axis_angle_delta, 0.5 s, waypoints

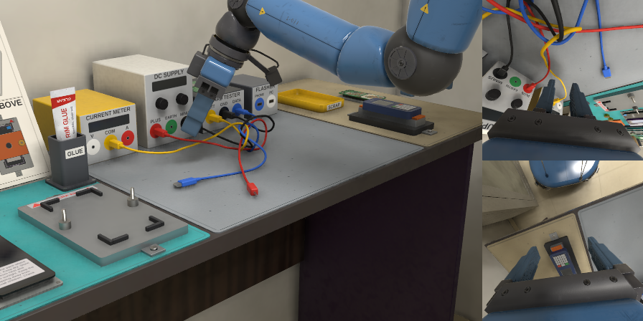R 453 -86 102, 0 0 -100, 0 100 0, 94. L 568 360 73, 28 34 -90, -78 63 0, 31. Base. Camera -398 921 400, 78 -53 -33, -56 -83 0

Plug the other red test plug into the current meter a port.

right position: 0.0 0.0 0.0
left position: -7.8 -0.4 -0.5; rotation: -0.06 0.01 1.00 44.3
base: 0.0 0.0 0.0
